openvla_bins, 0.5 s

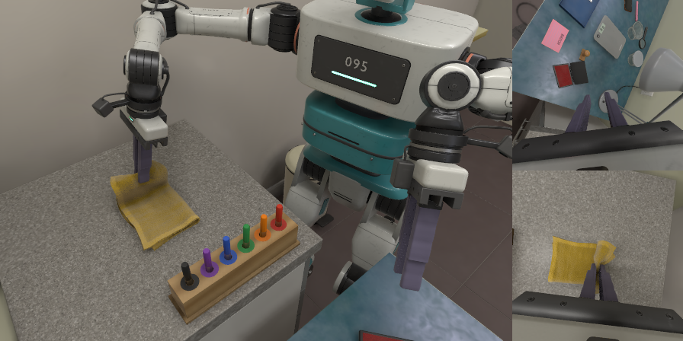R -259 9 817, -21 77 60, -60 -59 55, 8. L 215 145 511, -11 97 21, -18 19 -96, 34. Base. Camera 1517, 0 -74 -68

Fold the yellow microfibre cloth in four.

162 176 115 124 113 146 10 128 128 128 128 128 128 67 128 128 128
